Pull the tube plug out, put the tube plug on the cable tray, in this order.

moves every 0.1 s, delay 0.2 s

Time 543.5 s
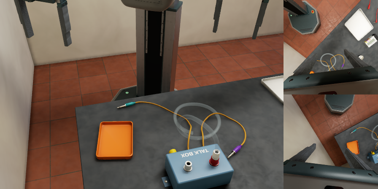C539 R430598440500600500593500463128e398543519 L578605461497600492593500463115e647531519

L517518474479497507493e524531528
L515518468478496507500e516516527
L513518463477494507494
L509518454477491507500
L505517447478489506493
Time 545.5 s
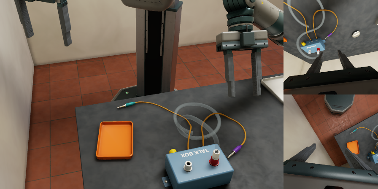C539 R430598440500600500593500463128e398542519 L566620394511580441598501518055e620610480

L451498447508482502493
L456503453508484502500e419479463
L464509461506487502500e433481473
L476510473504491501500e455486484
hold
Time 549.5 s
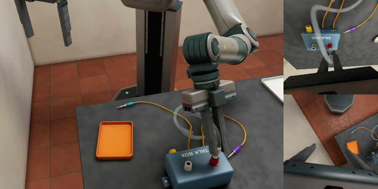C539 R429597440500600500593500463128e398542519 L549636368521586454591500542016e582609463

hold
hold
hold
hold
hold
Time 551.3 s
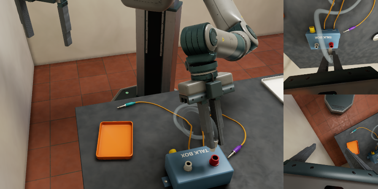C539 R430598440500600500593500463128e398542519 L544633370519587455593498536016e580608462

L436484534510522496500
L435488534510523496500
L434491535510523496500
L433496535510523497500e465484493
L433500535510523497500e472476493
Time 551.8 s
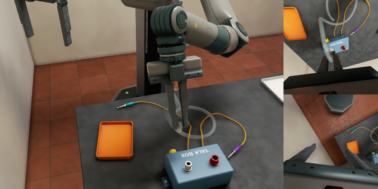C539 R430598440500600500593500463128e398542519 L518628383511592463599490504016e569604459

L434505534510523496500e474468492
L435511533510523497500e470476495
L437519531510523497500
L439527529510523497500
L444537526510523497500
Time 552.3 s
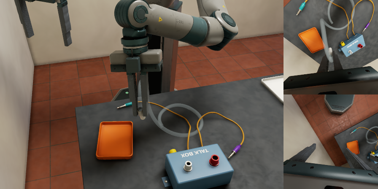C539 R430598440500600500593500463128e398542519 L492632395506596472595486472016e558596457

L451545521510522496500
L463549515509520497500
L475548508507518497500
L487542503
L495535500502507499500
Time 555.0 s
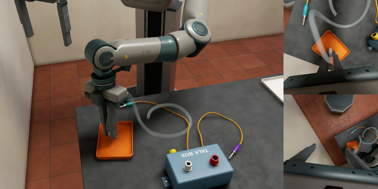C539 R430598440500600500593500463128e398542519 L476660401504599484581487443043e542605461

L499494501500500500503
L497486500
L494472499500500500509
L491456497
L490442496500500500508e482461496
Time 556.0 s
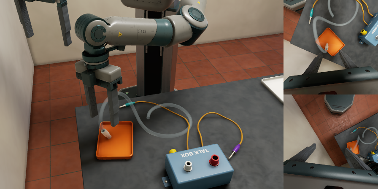C539 R429598440500600500593500463128e398542519 L472636398504599484581487443072e535589459

hold
hold
hold
hold
hold
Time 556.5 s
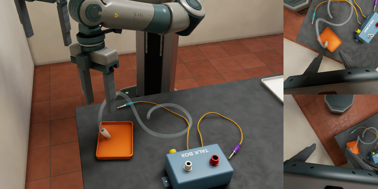C539 R429598440500600500593500463128e398542519 L471628398504599485581488442072e533584459

hold
hold
hold
hold
hold
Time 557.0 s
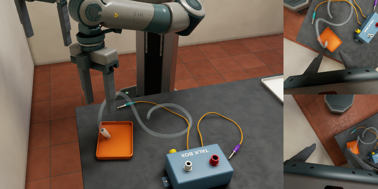C539 R430598440500600500593500463128e398542519 L471628398504599485581487442072e533584459

hold
hold
hold
hold
hold
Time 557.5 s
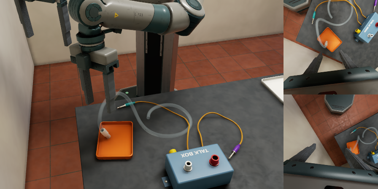C539 R430598440500600500593500463128e398542519 L471628398504599485581487442072e533584459

done
